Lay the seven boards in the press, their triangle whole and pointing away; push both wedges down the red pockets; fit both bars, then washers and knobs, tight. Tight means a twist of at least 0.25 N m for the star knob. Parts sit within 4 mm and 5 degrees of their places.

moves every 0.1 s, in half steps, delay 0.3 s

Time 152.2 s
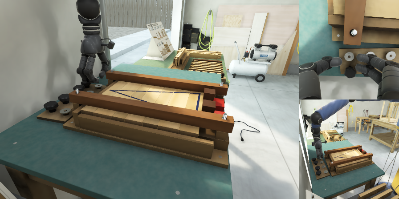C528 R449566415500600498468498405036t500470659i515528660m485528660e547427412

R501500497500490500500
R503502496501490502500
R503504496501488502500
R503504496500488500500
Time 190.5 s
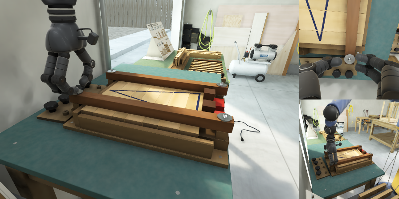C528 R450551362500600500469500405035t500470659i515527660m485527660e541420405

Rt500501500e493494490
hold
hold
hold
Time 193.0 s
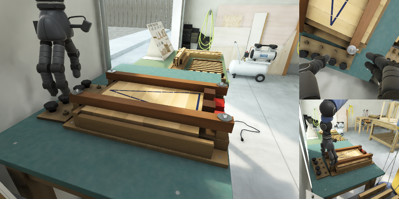C528 R444546363501600500503500400104t500432677i515558678m485559678e537413400

R481492503500470500500t500510500i500488500m500488500
R483496502502470499500t500509500i500489500m500488500
R484494500503468501500t500511500i500495500m500495500
R482496501501468502500t500512500i500496500m500495500
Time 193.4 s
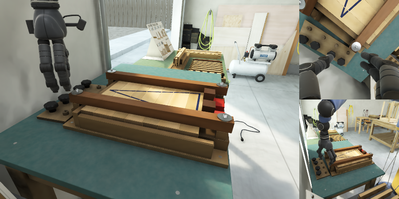C528 R440546365501600500530499405076t500444677i515542678m485543678e534410396

R483496502500470500500t500512500
R486496503500470500500t500501500m500498500
R483494502501468502500t500503499i500496499m500496499
R483496502501468502500t500501500i500499500m500499500
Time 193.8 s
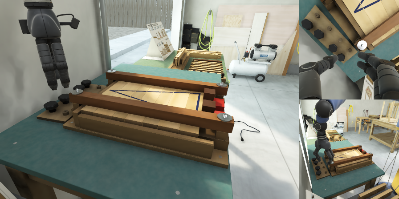C528 R436545365501600500550500414057t500456677i515535678m485535678e532408392

R485496501500470500500t500506499i500498499m500498499e488520486
R485496501500470500500t500507499i500497500m500497500
R483498502500470500500t500501500i500501500m500501500
R482498501501468502500t500501501i500502501e488514477
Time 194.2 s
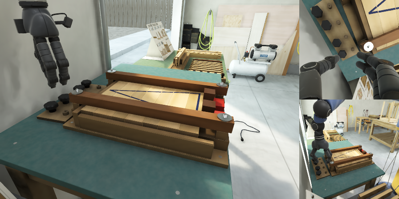C528 R432545367500600500572500431048t500462677i515531678m485532678e529406387

R483492502501468502500e489520483
R486494503500470500500e488520482
R483500502501472502500i500501500e487524475
R487516498502474499500e483542477
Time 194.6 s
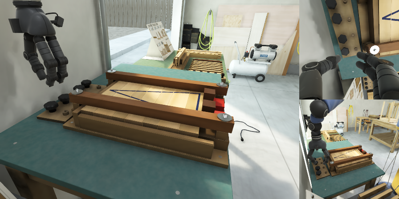C528 R428545368500600500585500447044t500465676i515531678m485531678e527408384

R489524501500478500500e485542481
R492538502501484502500e489550483
R497546499501490502500e490562485
R499544498500494500500e491556480
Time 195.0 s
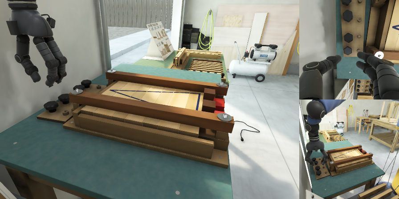C528 R424546369501600500595499470044t500466677i515533678m485532678e525412381

R499538498
R502530495
R501510497
hold
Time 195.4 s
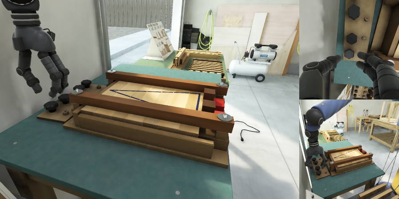C528 R423557369501600499597499477044t500466677i515533678m485532678e524422379

hold
hold
hold
R502506499
R502514499
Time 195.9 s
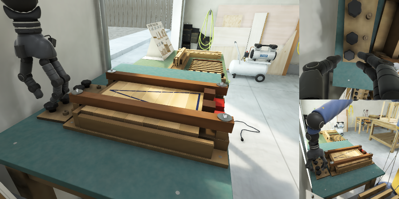C528 R423560369500600500597500477044t500466677i515533678m485532678e524425378

R502522499
R501526497503500501500
R503526496
R503518496e497534486
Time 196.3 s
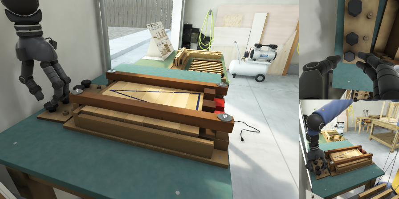C528 R423562369500600500597500477044t500466677i515533678m485532678e524427378

hold
hold
R503498496
hold
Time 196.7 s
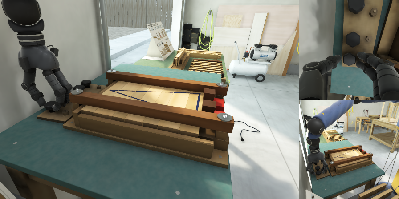C528 R423567369500600500597500477044t500466677i515533678m485532678e523431376

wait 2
Rt500509500i500491500m500493501
Rt500512500i500488500m500489501
Rt500504500i500493500m500493500
Rt500504498i500498499m500497499
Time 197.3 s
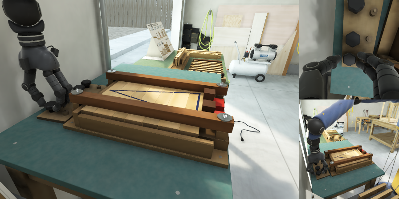C528 R423568369500600501597500477044t500466677i515533678m485532678e523432376

Rt500510496i500494497m500494497
Rt500516494i500491496m500491496
R501494497m500490497
R501490497t500514495i500490497m500488496
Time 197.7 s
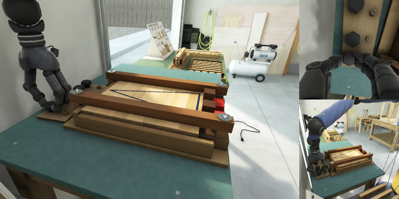C528 R423568369500600501597500477032t500472677i515526678m485527679e523432376

R502482499t500511497i500493499m500489497
R504472498t500509498i500495499m500491498
R501456497
R501436497
